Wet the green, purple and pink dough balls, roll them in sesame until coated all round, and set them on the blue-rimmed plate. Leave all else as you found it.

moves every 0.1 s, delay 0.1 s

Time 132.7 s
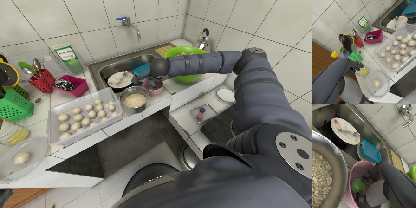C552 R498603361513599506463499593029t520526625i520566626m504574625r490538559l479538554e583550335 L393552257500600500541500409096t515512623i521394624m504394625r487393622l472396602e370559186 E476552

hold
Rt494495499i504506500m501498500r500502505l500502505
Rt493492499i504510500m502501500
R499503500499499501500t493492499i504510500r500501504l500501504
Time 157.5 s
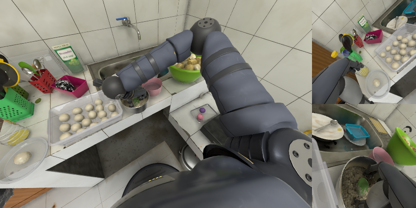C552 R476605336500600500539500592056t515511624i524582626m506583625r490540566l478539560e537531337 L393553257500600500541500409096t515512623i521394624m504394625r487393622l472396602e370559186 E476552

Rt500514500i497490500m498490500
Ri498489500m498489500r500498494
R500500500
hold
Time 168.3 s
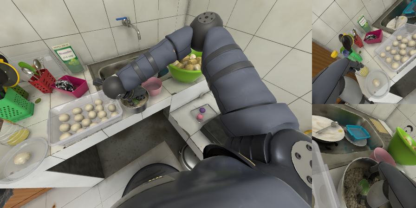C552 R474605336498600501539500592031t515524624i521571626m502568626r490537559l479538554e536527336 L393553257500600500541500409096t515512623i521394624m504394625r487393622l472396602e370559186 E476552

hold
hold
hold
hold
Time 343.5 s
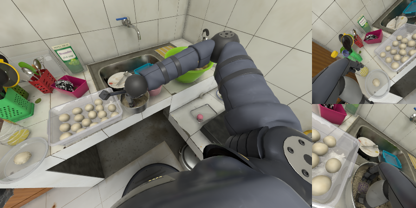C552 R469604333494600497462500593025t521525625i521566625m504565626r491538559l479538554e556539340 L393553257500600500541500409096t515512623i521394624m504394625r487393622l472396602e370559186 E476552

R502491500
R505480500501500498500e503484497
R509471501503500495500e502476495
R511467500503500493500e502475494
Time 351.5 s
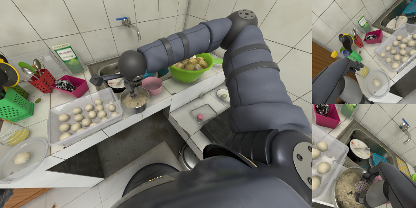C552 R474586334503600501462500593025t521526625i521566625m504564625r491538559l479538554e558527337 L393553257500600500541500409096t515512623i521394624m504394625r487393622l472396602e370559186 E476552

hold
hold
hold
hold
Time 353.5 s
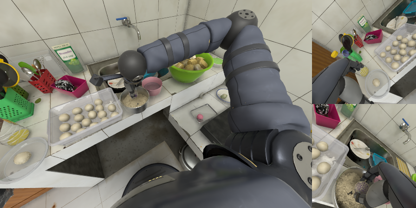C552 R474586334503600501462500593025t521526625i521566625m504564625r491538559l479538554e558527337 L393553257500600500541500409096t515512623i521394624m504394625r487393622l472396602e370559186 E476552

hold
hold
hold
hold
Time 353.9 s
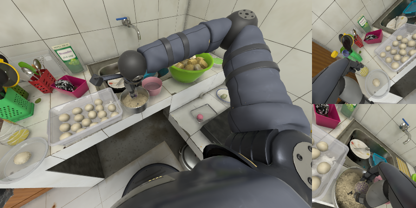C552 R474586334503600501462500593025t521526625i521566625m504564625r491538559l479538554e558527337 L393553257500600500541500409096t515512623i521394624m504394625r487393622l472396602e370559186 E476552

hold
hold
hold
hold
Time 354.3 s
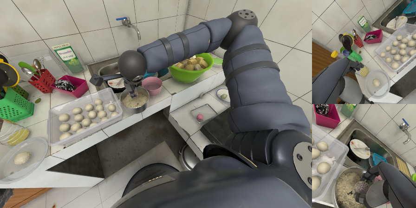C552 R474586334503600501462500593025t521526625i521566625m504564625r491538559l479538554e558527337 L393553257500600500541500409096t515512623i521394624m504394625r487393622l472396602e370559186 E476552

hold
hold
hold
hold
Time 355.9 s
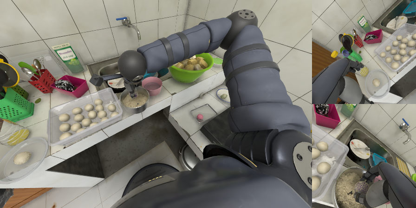C552 R474586334503600501462500593025t521526625i521566625m504564625r491538559l479538554e558527337 L393553257500600500541500409096t515512623i521394624m504394625r487393622l472396602e370559186 E476552

hold
hold
hold
hold
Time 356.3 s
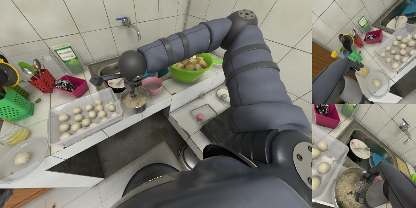C552 R474586334503600501462500593025t521526625i521566625m504564625r491538559l479538554e558527337 L393553257500600500541500409096t515512623i521394624m504394625r487393622l472396602e370559186 E476552

hold
hold
hold
hold
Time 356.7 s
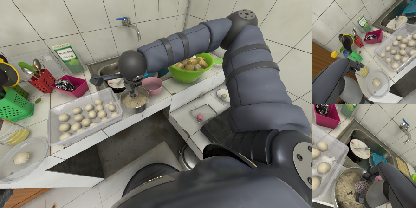C552 R474586334503600501462500593025t521526625i521566625m504564625r491538559l479538554e558527337 L393553257500600500541500409096t515512623i521394624m504394625r487393622l472396602e370559186 E476552

hold
hold
hold
hold
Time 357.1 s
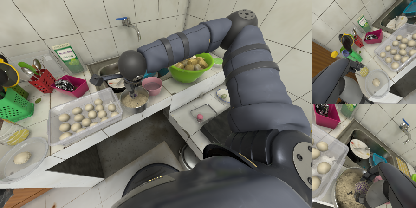C552 R474586334503600501462500593025t521526625i521566625m504564625r491538559l479538554e558527337 L393553257500600500541500409096t515512623i521394624m504394625r487393622l472396602e370559186 E476552

hold
hold
hold
hold
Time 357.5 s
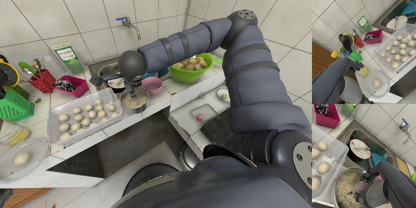C552 R474586334503600501462500593025t521526625i521566625m504564625r491538559l479538554e558527337 L393553257500600500541500409096t515512623i521394624m504394625r487393622l472396602e370559186 E476552

hold
hold
hold
hold
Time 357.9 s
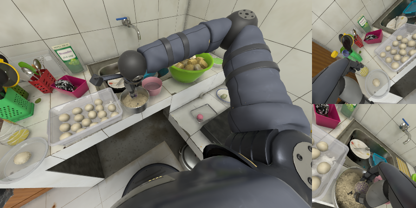C552 R474586334503600501462500593025t521526625i521566625m504564625r491538559l479538554e558527337 L393553257500600500541500409096t515512623i521394624m504394625r487393622l472396602e370559186 E476552

hold
hold
hold
hold
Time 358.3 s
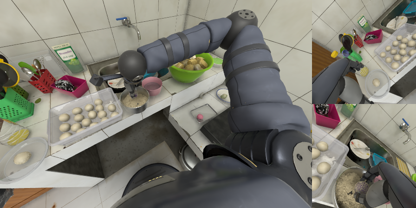C552 R474586334503600501462500593025t521526625i521566625m504564625r491538559l479538554e558527337 L393553257500600500541500409096t515512623i521394624m504394625r487393622l472396602e370559186 E476552

hold
hold
hold
hold
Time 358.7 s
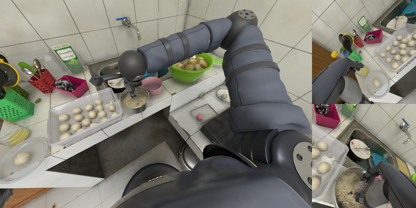C552 R474586334503600501462500593025t521526625i521566625m504564625r491538559l479538554e558527337 L393553257500600500541500409096t515512623i521394624m504394625r487393622l472396602e370559186 E476552

hold
hold
hold
hold
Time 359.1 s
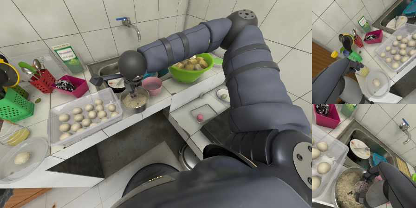C552 R474586334503600501462500593025t521526625i521566625m504564625r491538559l479538554e558527337 L393553257500600500541500409096t515512623i521394624m504394625r487393622l472396602e370559186 E476552

hold
hold
hold
hold
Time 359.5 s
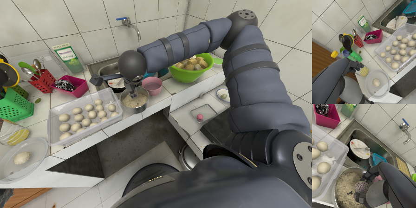C552 R474586334503600501462500593025t521526625i521566625m504564625r491538559l479538554e558527337 L393553257500600500541500409096t515512623i521394624m504394625r487393622l472396602e370559186 E476552

hold
hold
hold
hold
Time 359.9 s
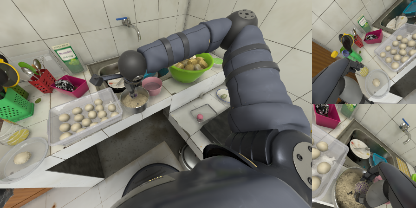C552 R474586334503600501462500593025t521526625i521566625m504564625r491538559l479538554e558527337 L393553257500600500541500409096t515512623i521394624m504394625r487393622l472396602e370559186 E476552

hold
hold
hold
hold
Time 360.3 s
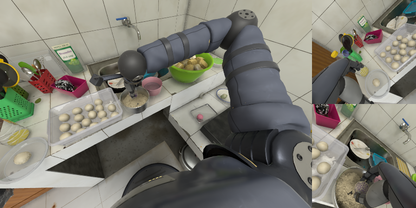C552 R474586334503600501462500593025t521526625i521566625m504564625r491538559l479538554e558527337 L393553257500600500541500409096t515512623i521394624m504394625r487393622l472396602e370559186 E476552

hold
hold
hold
hold
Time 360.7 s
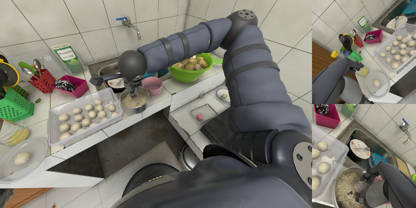C552 R474586334503600501462500593025t521526625i521566625m504564625r491538559l479538554e558527337 L393553257500600500541500409096t515512623i521394624m504394625r487393622l472396602e370559186 E476552

hold
hold
hold
hold
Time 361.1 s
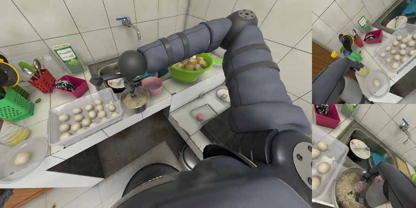C552 R474586334503600501462500593025t521526625i521566625m504564625r491538559l479538554e558527337 L393553257500600500541500409096t515512623i521394624m504394625r487393622l472396602e370559186 E476552

hold
hold
hold
hold
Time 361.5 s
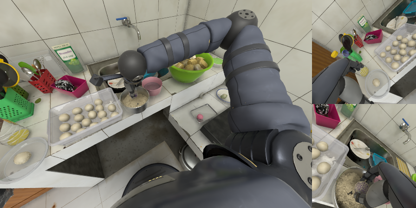C552 R474586334503600501462500593025t521526625i521566625m504564625r491538559l479538554e558527337 L393553257500600500541500409096t515512623i521394624m504394625r487393622l472396602e370559186 E476552

hold
hold
hold
hold
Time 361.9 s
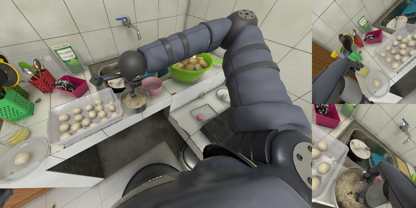C552 R474586334503600501462500593025t521526625i521566625m504564625r491538559l479538554e558527337 L393553257500600500541500409096t515512623i521394624m504394625r487393622l472396602e370559186 E476552

hold
hold
hold
hold
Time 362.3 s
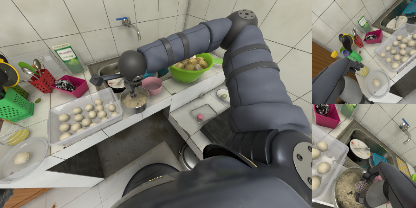C552 R474586334503600501462500593025t521526625i521566625m504564625r491538559l479538554e558527337 L393553257500600500541500409096t515512623i521394624m504394625r487393622l472396602e370559186 E476552

hold
hold
hold
hold
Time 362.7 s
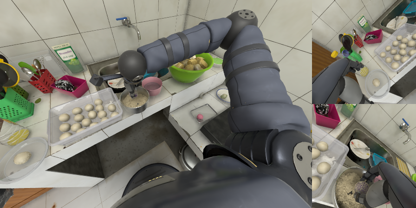C552 R474586334503600501462500593025t521526625i521566625m504564625r491538559l479538554e558527337 L393553257500600500541500409096t515512623i521394624m504394625r487393622l472396602e370559186 E476552

hold
hold
hold
hold
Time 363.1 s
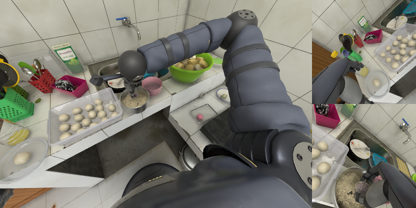C552 R474586334503600501462500593025t521526625i521566625m504564625r491538559l479538554e558527337 L393553257500600500541500409096t515512623i521394624m504394625r487393622l472396602e370559186 E476552

hold
hold
hold
hold
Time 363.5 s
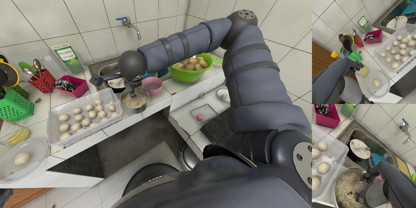C552 R474586334503600501462500593025t521526625i521566625m504564625r491538559l479538554e558527337 L393553257500600500541500409096t515512623i521394624m504394625r487393622l472396602e370559186 E476552

hold
hold
hold
hold
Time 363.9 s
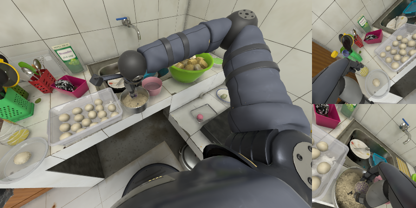C552 R474586334503600501462500593025t521526625i521566625m504564625r491538559l479538554e558527337 L393553257500600500541500409096t515512623i521394624m504394625r487393622l472396602e370559186 E476552

hold
hold
hold
hold
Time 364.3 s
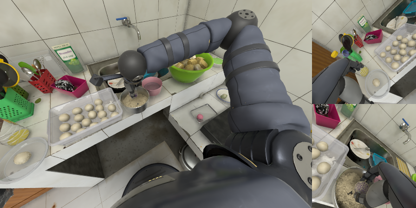C552 R474586334503600501462500593025t521526625i521566625m504564625r491538559l479538554e558527337 L393553257500600500541500409096t515512623i521394624m504394625r487393622l472396602e370559186 E476552

hold
hold
hold
hold
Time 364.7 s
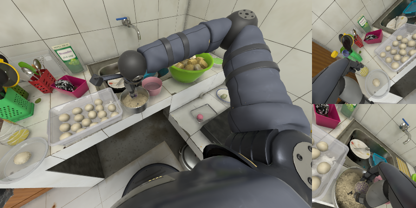C552 R474586334503600501462500593025t521526625i521566625m504564625r491538559l479538554e558527337 L393553257500600500541500409096t515512623i521394624m504394625r487393622l472396602e370559186 E476552

hold
hold
R500502501502500503500
R499506503504500507500
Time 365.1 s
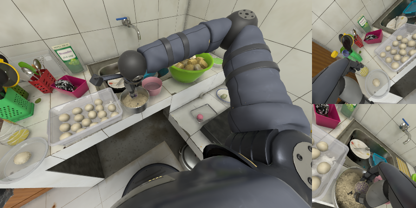C552 R474586334503600501462500593025t521526625i521566625m504564625r491538559l479538554e558527337 L393553257500600500541500409096t515512623i521394624m504394625r487393622l472396602e370559186 E476552

R498510503506500510500
R497512504508499512500
R496515504508498514500
R496518504508498514500e509521503
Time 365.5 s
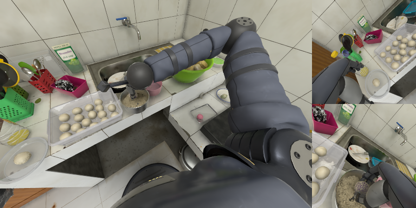C552 R473590336489599510463487592025t521526625i521566625m504564625r491538559l479538554e562532338 L393553257500600500541500409096t515512623i521394624m504394625r487393622l472396602e370559186 E476552

R496522504509498514500e506524503
R496523504508498513500
R496522503506498511500
R498518502505498508500
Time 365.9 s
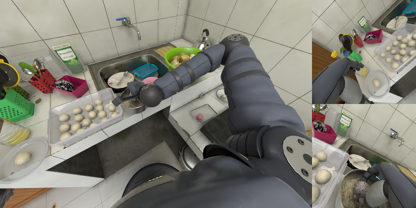C552 R470599338469593521465468588025t521526625i521566625m504564625r491538559l479538554e565543339 L393553257500600500541500409096t515512623i521394624m504394625r487393622l472396602e370560186 E476552

R502511501504499502500
R505505500503501496500
R507502499502503493500
R509501498502504492500e488490501
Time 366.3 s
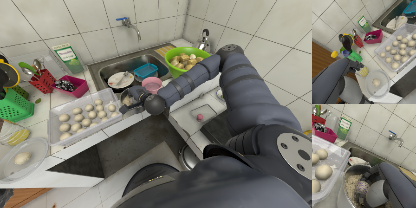C552 R471605339465590527465461585025t521526625i521566625m504564625r491538559l479538554e566549339 L393553257500600500541500409096t515512623i521394624m504394625r487393622l472396602e370560186 E476552

R509500497501504490500e486490501
R509500497499504488500e487489501
R508500497497504487500e488489501
R507498498495503487500e489488499
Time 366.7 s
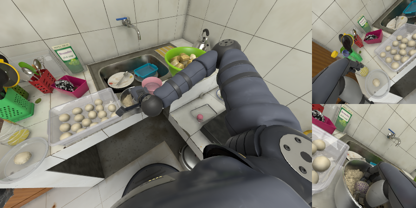C552 R475605338480594529465465587025t521526625i521567626m504564625r491538559l479538554e561544340 L393553257500600500541500409096t515512623i521394624m504394625r487393622l472396602e370559186 E476552

R503490498493502490500
R498481498491501493500
R494471498489500495500
R493465497488500495500
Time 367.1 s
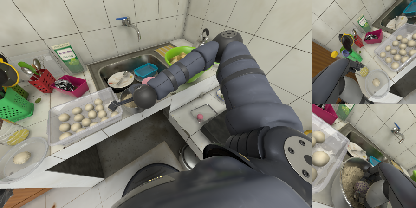C552 R477600336496598520463480591025t521526625i521566626m504564625r491538559l479538554e558538339 L394553257500600500541500409096t515512623i521394624m504394625r487393622l472396602e370559186 E476552

R494468496488500495500e501478496
R496475496490500496500
R498485498495500498500
hold
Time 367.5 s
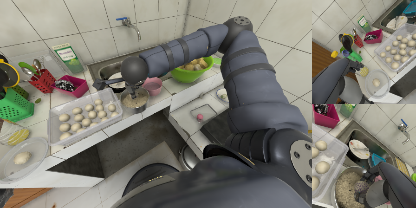C552 R475587334503600503463499593024t521526625i521566626m504564625r491538559l479538554e559530338 L393553257500600500541500409096t515512623i521394624m504394625r487393622l472396602e370559186 E476552

R500500500
hold
hold
hold
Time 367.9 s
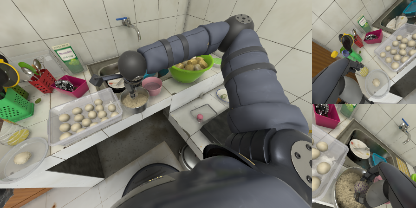C552 R474586334503600501463500593024t521526625i521566626m504564625r491538559l479538554e558529338 L393553257500600500541500409096t515512623i521394624m504394625r487393622l472396602e370559186 E476552

R508492503501501500500
R517484507501502499500
R530485512502504498500
R541492516503506497500
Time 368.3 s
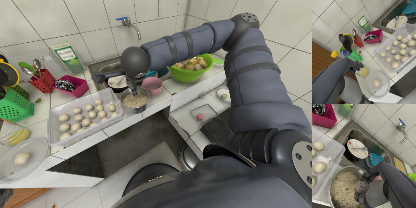C552 R477584331504600502464499593024t521526625i521566626m504564625r491538559l479538554e562529333 L393555253500600500541500409096t515512623i521394624m504394625r487393622l472396602e369561182 E476552

R548500517503507497500e542502489
R549506516503507496500e543505488
R549511513502507495500e539510487
R548515511501508495500e537512486
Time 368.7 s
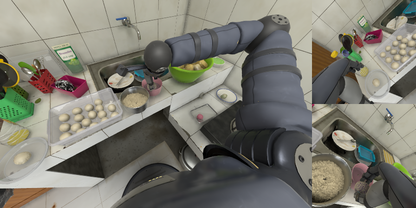C552 R498582342509599506473496596024t521526625i521566626m504564625r491538559l479538554e580529332 L393553257500600500541500409096t515512623i521394624m504394625r487393622l472396602e370559186 E476552

R547518509500508495500
R547521506500507495500
R546524504499507495500
R545526502498507495500
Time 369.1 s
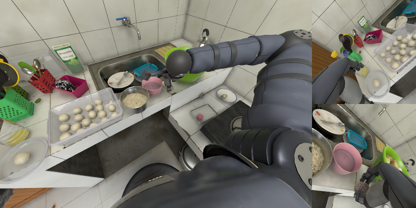C552 R519590346517598505484497599024t521526625i521566626m504564625r491538559l479538554e596536325 L393553257500600500541500409096t515512623i521394624m504394625r487393622l472396602e370559186 E476552

R543528501498507496500
R543528501498507496500
R543529500498506496500
R544529501498505497500
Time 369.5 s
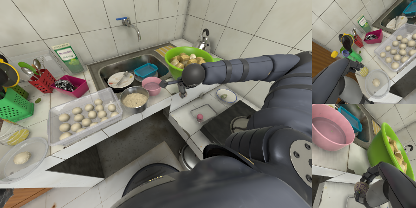C552 R539602347523597500495501600024t521526625i521566626m504564625r491538559l479538554e610545315 L393553257500600500541500409096t515512623i521394624m504394625r487393622l472396602e370559186 E476552

R544527504498505498500
R545525506498505498500
R545523509499504499500
R546521512501503500500
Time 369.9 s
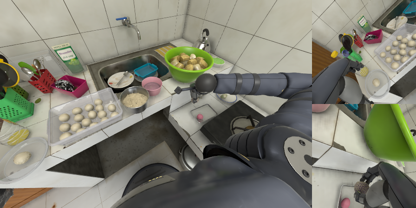C552 R559614348526596495503505600024t521526625i521566626m504564625r491538559l479538554e622551300 L393553257500600500541500409096t515512623i521394624m504394625r487393622l472396602e370559186 E476552

R546518516502502500500
R546516519502502500500e511507470
R546513522502502500500e508508475
R545511524503502501500
